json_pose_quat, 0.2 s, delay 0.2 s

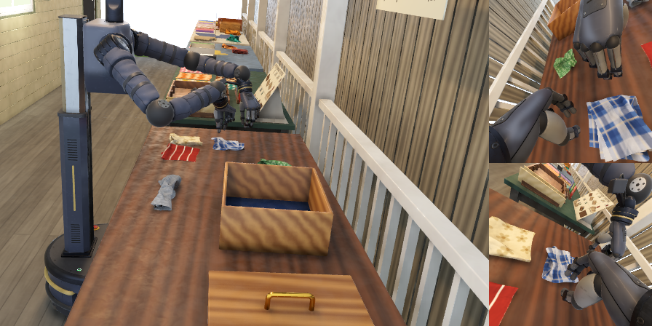R 496 -97 111, 3 9 -100, 41 91 9, 23, tips 15 28 124, 24 66 125, 7 66 125, -10 40 66, -22 39 59. L 610 2 110, -3 9 -100, -39 92 10, 23, tips 15 -28 124, 24 -65 125, 6 -66 125, -10 -40 66, -22 -39 59. Base. Camera 325 -2143 686, 13 93 -33, 99 -11 8
{"right": {"position": [0.496, -0.097, 0.111], "rotation": [0.004, 0.212, 0.976, 0.046], "gripper": 0.023, "thumb": [0.015, 0.028, 0.124], "index": [0.024, 0.066, 0.125], "middle": [0.007, 0.066, 0.125], "ring": [-0.010, 0.040, 0.066], "little": [-0.022, 0.039, 0.059]}, "left": {"position": [0.610, 0.002, 0.110], "rotation": [0.008, 0.197, -0.979, -0.048], "gripper": 0.023, "thumb": [0.015, -0.028, 0.124], "index": [0.024, -0.065, 0.125], "middle": [0.006, -0.066, 0.125], "ring": [-0.010, -0.040, 0.066], "little": [-0.022, -0.039, 0.059]}, "base": [0.000, 0.000, 0.000]}

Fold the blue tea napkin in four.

{"right": {"position": [0.495, -0.125, 0.120], "rotation": [-0.001, 0.343, 0.939, 0.010], "little": [-0.021, 0.039, 0.059]}, "left": {"position": [0.620, 0.026, 0.119], "rotation": [0.004, 0.281, -0.960, -0.007], "index": [0.024, -0.066, 0.125], "ring": [-0.010, -0.040, 0.065], "little": [-0.021, -0.039, 0.059]}, "base": [0.000, 0.000, 0.001]}
